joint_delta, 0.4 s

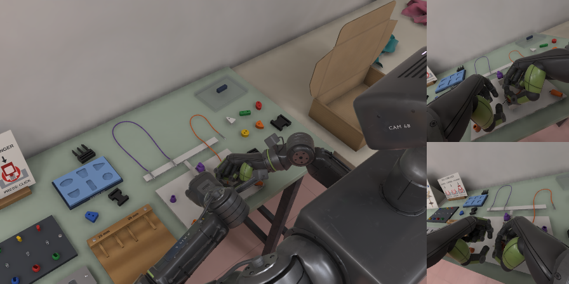R joints 1 15 -24 127 33 -69 57, 371 8 52, -11 79 -61, 99 1 -17, 0, tips 18 41 105, 20 51 107, 6 45 63, -10 43 56, -22 42 51. L joints 34 35 -67 134 8 -84 84, 372 31 42, 10 -32 -94, -99 0 -10, 7, tips 18 -31 106, 18 -63 108, 7 -43 74, -10 -40 66, -22 -39 60. Torso joints 391. Base. Camera -49 461 901, 48 -47 -74, -63 -77 8

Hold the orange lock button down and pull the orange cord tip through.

R499500500498500501499500t500506497i500494496m500500500r500500500l501499501 L536442466488477371461500t500500500i500500500m500500500r500500500l500500500 B500500500
